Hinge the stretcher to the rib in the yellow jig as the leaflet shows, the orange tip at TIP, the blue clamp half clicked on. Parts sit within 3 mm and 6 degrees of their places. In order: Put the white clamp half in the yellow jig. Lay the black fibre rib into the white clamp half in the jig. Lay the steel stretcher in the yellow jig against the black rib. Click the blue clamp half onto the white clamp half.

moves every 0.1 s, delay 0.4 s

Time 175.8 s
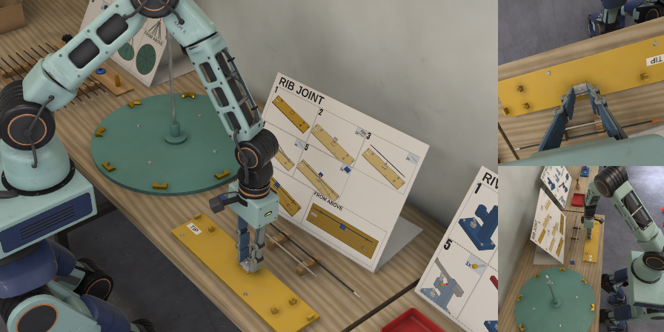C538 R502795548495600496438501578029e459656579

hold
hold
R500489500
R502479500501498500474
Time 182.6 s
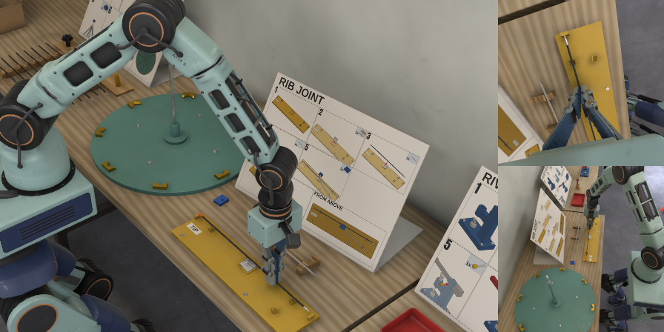C538 R514794533500600500421500438002e460657552

R500503500
R500503500
R500503500
hold
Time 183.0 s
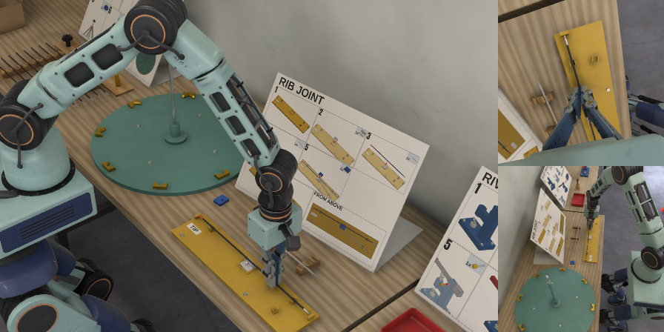C538 R514796533500600500421500438002e461657552

R500500500
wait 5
R500500500500500500510
hold
hold
hold
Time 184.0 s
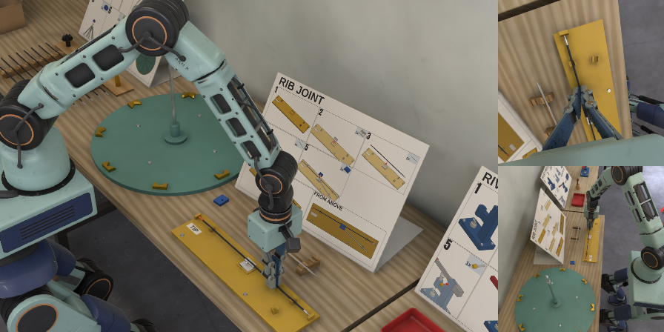C538 R514797533500600500421500438002e461658552

hold
hold
R500489500
R500478502
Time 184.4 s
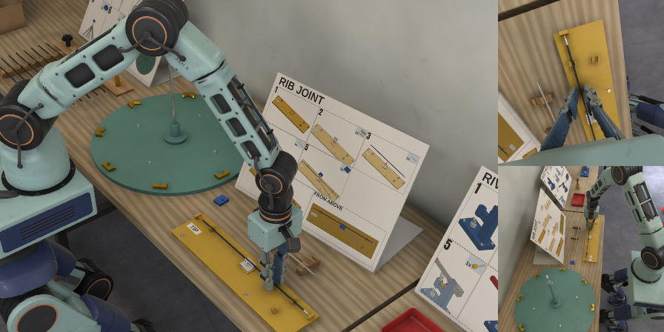C538 R514797533500600500421500438016e461658552

R502473509
R505477518
R510489531
R512501540
R512509539
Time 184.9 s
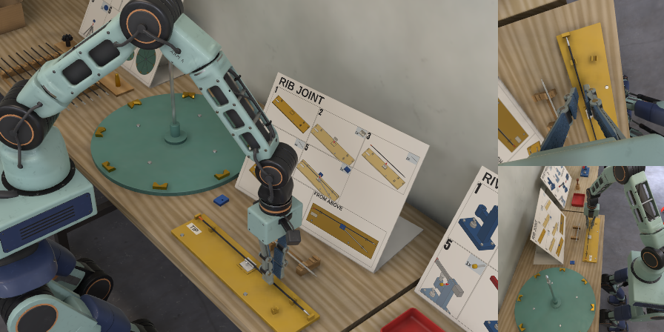C538 R514789535500600500421500438016e458654554

R509510530
R506509520
R504506514
R502504509
